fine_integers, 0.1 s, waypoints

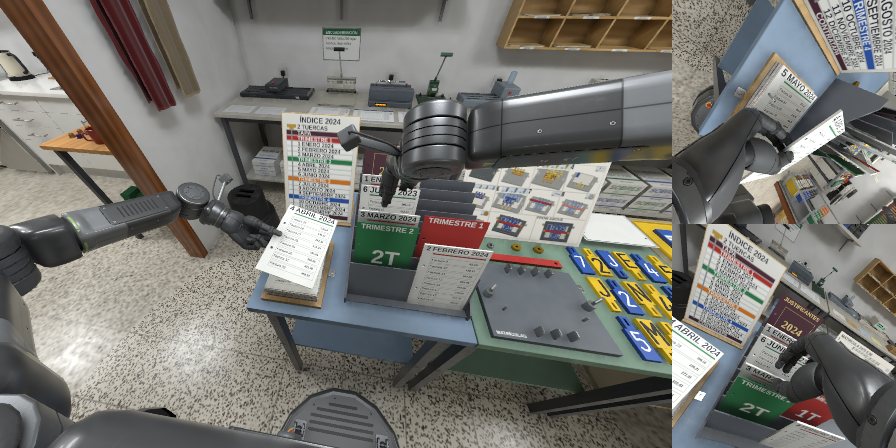R 464 -40 301, 11 9 -99, 99 -9 10, 14, tips 15 33 124, 24 61 126, 7 62 125, -10 40 66, -21 39 60. L 452 223 152, -14 -99 -1, -22 2 97, 0, tips 15 -39 124, 23 -54 125, 6 -53 125, -10 -43 56, -22 -42 50. Base. Head 8 45. Camera 74 13 601, 70 10 -71, 14 -99 0
46416,-3995,30126,23027,21162,2219,1395,1516,3261,12439,2352,6132,12557,686,6179,12518,-1014,3998,6608,-2143,3931,5977,45158,22270,15224,15560,-2921,639,0,1496,-3887,12414,2349,-5356,12471,604,-5275,12510,-1001,-4318,5583,-2175,-4187,5046,0,0,0,1406,7861

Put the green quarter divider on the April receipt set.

46225,-5259,28462,21458,20638,2970,1445,1482,3273,12451,2442,6154,12557,678,6213,12543,-1026,4076,6460,-2118,3933,5992,45524,23492,12720,15616,-1260,218,0,1674,-5611,11767,2178,-4584,12161,545,-4477,12134,-1013,-4343,5566,-2137,-4189,5042,42,-58,8,1334,7856
